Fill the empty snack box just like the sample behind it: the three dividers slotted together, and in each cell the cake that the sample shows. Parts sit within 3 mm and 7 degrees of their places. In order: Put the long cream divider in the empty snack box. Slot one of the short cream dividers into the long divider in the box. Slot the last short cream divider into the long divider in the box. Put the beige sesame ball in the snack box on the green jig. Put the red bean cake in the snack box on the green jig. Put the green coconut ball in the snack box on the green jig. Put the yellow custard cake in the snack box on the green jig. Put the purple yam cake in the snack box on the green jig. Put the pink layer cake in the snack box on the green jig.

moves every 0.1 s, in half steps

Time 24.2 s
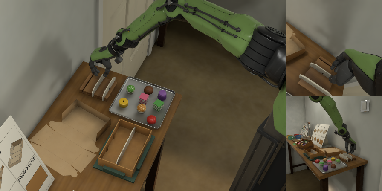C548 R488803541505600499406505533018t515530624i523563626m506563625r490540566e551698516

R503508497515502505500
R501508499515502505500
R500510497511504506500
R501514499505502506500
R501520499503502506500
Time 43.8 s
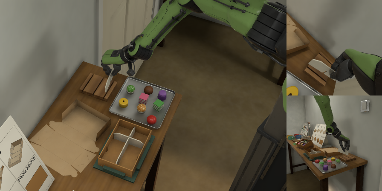C548 R499797537503598521407495535000t514540625i524553626m506555625r490542557e560689517

R500492497500498500500
R496480490500496497500
R487476471500490497500
R474484442500478494500
R467494419500468494500
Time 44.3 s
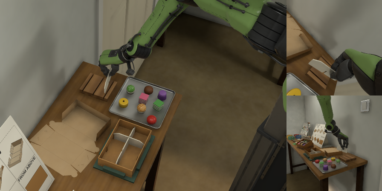C548 R496793531503598522404497527000t514540625i524553626m506555625r490542557e555683517

R469498409499464493500
R477498413499462493500
R482498416496462493500
R489498417496462493500
R498500421496462493500
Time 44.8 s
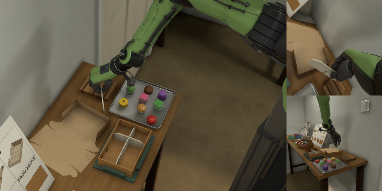C548 R491793508502598521400503493000t514540625i524553626m506555625r490542557e551683514

R502500422495462494500
R505500425496462496500
R508500425497462497500
R510500428496462498500
R513500431494462500500
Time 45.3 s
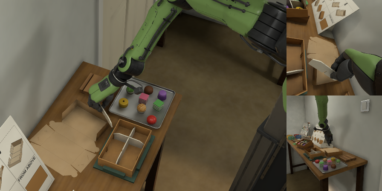C548 R492793488498598518409506459000t514540625i524553626m506555625r490542557e550684513

R516500431496462501500
R520500433497462503500
R525498436496462504500
R531498439496462504500
R537500442496462504500
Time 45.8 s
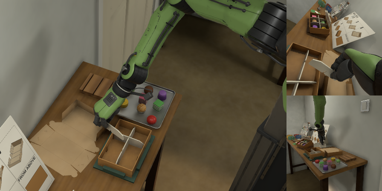C548 R498793470490599513429502430000t514540625i524553626m506555625r490542557e552687513

R538502446494464505500
R536502453495468507500
R533504459494472508500
R528506466495476510500
R521510475495484510500
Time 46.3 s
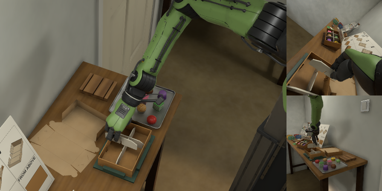C548 R506794458481598505451495413000t514540625i524553626m506555625r490542557e558693514

R513516488495492507500
R504516496497498506500
R501508499
hold
hold
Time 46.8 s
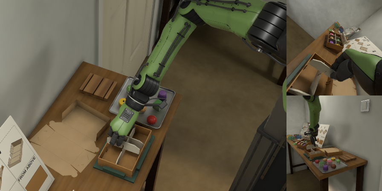C548 R508796456476597502455491411000t514540625i524553626m506555625r490542557e562698514

R499500501
R497500500497500500500
Rt503509498i499495499m500495498
hold
hold
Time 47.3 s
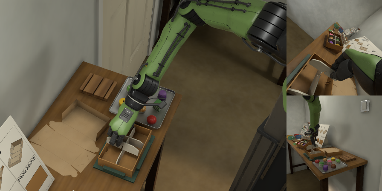C548 R507796456476597501455490411000t515540625i524553626m506555625r490542557e562698514

hold
R499490501500498497500
R499480501500496494500
R499478501502494493500
R500482500502494493500
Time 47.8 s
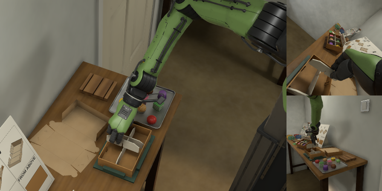C548 R507793457480598501457492410000t515540625i524553626m506555625r490542557e558693514

hold
R501496499
hold
hold
R500502500
R500510500e500510500
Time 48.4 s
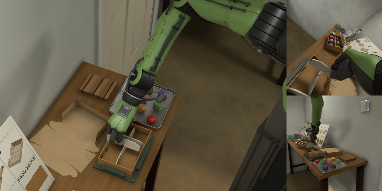C548 R507792457481598501458493410000t515540625i524553626m506555625r490542557e556691514

R500524500e500526500
R499542499e506544500
R499552499e510556499
R499556499e511560500
R499554499e508554500
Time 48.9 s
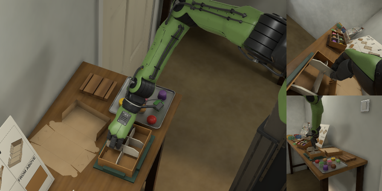C548 R507803457480598500458492410000t515540625i524553626m506555625r490542557e557702514

R499546499e500544500
R499532499e486528499
R499516499
hold
hold
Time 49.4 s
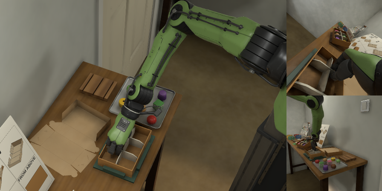C548 R507809456481598501458493410000t515540625i524553626m506554625r490542557e556708514

hold
hold
Rt501505498i499497499m500498499
Rt499500500i500501500m500499500
R501500501t500498500i500502500m500502500
Rt500497500i500503500m500503500
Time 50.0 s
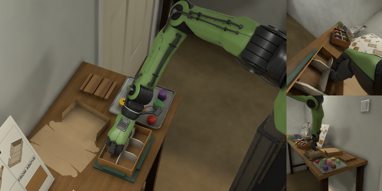C548 R507809457481598501458493410001t514538625i524554626m507555625r490542557e556708514

Rt501496500i500504500m500504500
R501500499t500494500i499508500m500506500r500499502
Rt500496499i500506499m500503500r500499505
Rt500499499i500503499r500499505
R500496500501500499500r500499506
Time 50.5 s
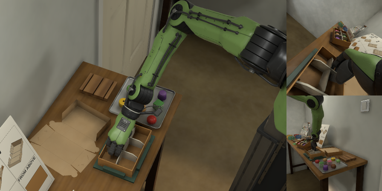C548 R507809457481598501458493410013t515533625i524561625m507560625r490541561e556708514

R497486500503498494500i500499500
R497474500508496490500r500499503
R496468498517500489500r500500502
R497468494524504491500
R500470492528508498500
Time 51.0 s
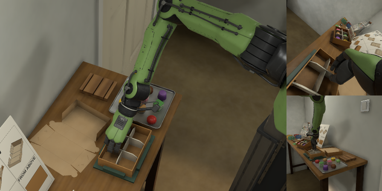C548 R507803457488599512458506410012t515534624i524560625m506560625r490540566e543695510

R503472492528512504500
R503476494524512508500
R503478497519510512500
R503482500515508511500
R503484500511508509500
